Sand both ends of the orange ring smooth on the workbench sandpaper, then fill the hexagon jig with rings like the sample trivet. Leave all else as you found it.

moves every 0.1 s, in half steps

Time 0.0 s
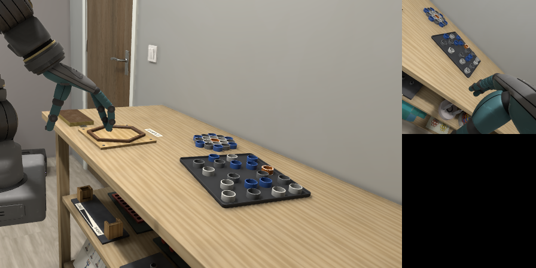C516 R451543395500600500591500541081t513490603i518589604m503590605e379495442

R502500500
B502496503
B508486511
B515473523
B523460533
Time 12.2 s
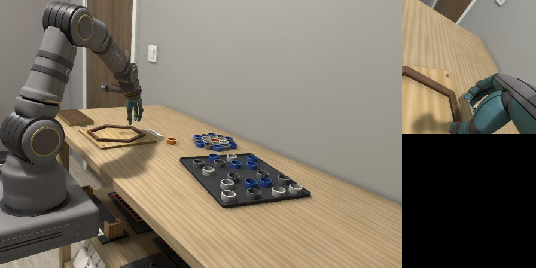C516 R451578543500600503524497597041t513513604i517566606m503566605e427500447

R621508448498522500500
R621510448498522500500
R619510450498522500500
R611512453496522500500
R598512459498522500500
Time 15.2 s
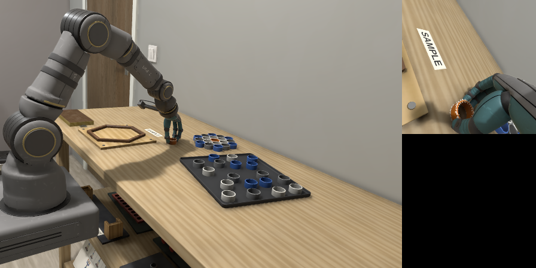C516 R485588528500600500548500588029t513518604i518560605m503559605e437503447

Rt500509498i500495499m500498499
Rt501518495i500489497m500495498
Rt502525493i500485496m500492498
Rt502522493m500492497
R500492500t502522493i499484495m501491497
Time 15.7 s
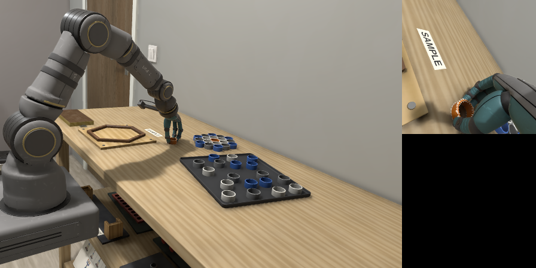C516 R485588528500600500548500588026t513521604i519559605m503559605e437503447

R500476500t502522493
R494464503500498500500
R481460506500494500500i499485496
R459466515500488500500
R432474524500482500500
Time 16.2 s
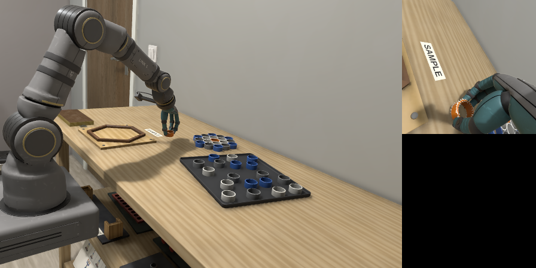C516 R480581530500600500544500590026t513521604i518558605m504559605e435501445

R411480532500480500500
R394486540500478502500
R386488545500478502500
R380490546500478502500
R380490546500478500500
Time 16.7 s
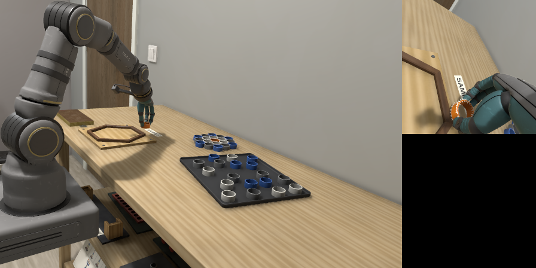C516 R456578539500600500528500596026t513521604i518558605m504559605e429500445

R380492544500478500500
R382494546500478500500
R380498546500478502500
R380498546502478502500
R380502544502478502500
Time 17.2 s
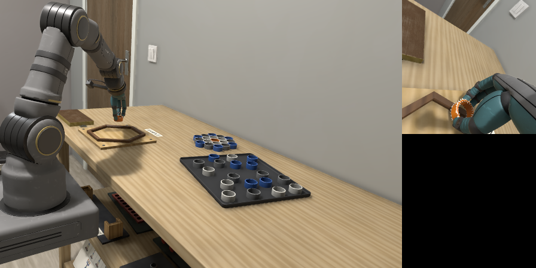C516 R430578549500600500512500599026t513521604i518558605m504559605e424500450

R382502544502478500500
R382504544500478500500
R382504546500478500500
R382506546500478500500
R386508543500476500500t503523492
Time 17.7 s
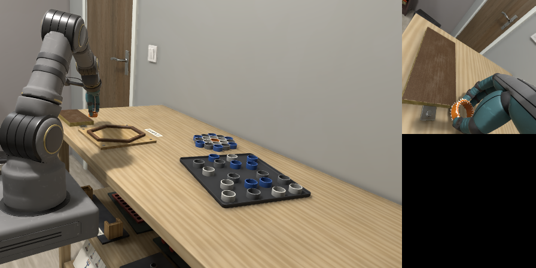C516 R404579559500600500495500600026t513521604i518558605m504559605e420504459

R396510538500476500500
R415510532502480502500
R440508523502484502500
R463506514502488502500
R483502506
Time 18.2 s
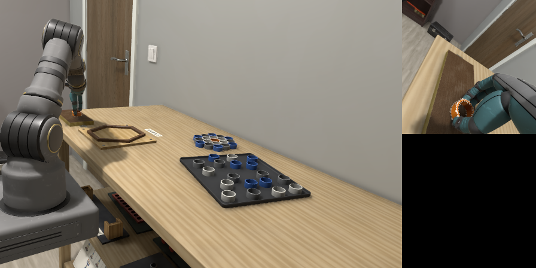C516 R388581565500600500482500598025t514521604i518559605m504559605e416510467

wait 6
R504498498
hold
hold
hold
R502508500
